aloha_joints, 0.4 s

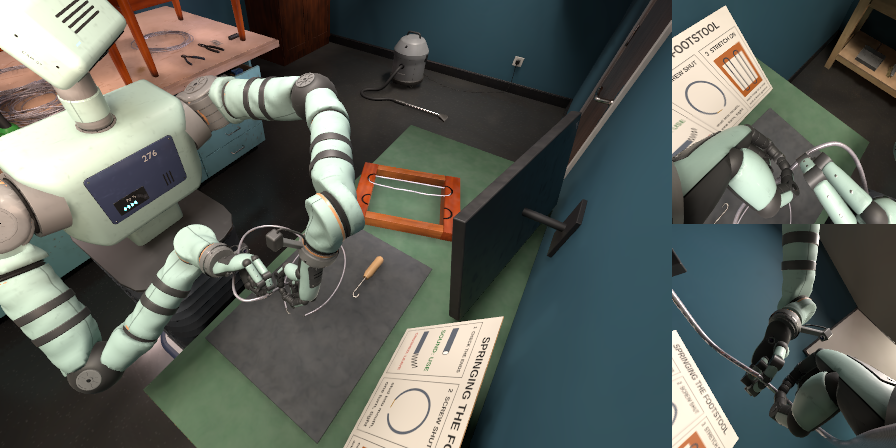R joints 42 19 -54 125 -23 -100 78, 483 -32 334, 91 -16 -39, 42 16 89, 0, tips 15 35 92, 16 44 92, 5 38 53. L joints 109 37 -92 70 -74 90 -164, 480 -6 323, -75 -18 -64, -66 30 69, 0, tips 15 -33 90, 16 -43 91, 5 -37 54. Torso joints 263. Base. Camera 725 -188 834, -37 54 -76, 82 57 1
[1.905, 0.642, -1.612, 1.221, -1.283, 1.573, -2.871, 0.00, 0.015, -0.033, 0.090, 0.016, -0.043, 0.091, 0.005, -0.037, 0.054, 0.732, 0.326, -0.938, 2.186, -0.400, -1.738, 1.367, 0.00, 0.015, 0.035, 0.092, 0.016, 0.044, 0.092, 0.005, 0.038, 0.053, 0.263, 0.000, 0.000, 0.000]

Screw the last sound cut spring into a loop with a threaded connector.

[1.912, 0.691, -1.600, 1.323, -1.313, 1.472, -2.772, 0.01, 0.018, -0.053, 0.074, 0.021, -0.024, 0.074, 0.005, -0.038, 0.053, 0.732, 0.324, -0.938, 2.187, -0.400, -1.739, 1.366, 0.00, 0.023, 0.060, 0.069, 0.021, 0.025, 0.077, 0.005, 0.038, 0.053, 0.263, 0.000, 0.000, 0.000]
